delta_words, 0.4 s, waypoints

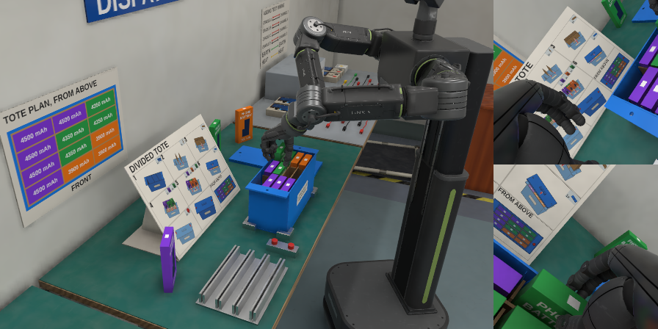R 127 667 1374, -1 100 0, -89 -1 45, 16, tips 12 25 105, 21 54 106, 6 55 105, -8 33 51, -17 32 46. L 89 537 1045, 0 100 0, 72 0 -69, 36, tips 12 -15 104, 20 -64 105, 5 -63 105, -8 -34 55, -18 -33 50. Base. Camera 839, 1 47 88, 100 -2 0

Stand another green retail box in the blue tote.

R down 1 open 2t500499500i500501500m500501500r500500501l501500500 L right 0 tipaway 0 open 1t500501500i500500500m501500500r500500499l500500500 B500500500
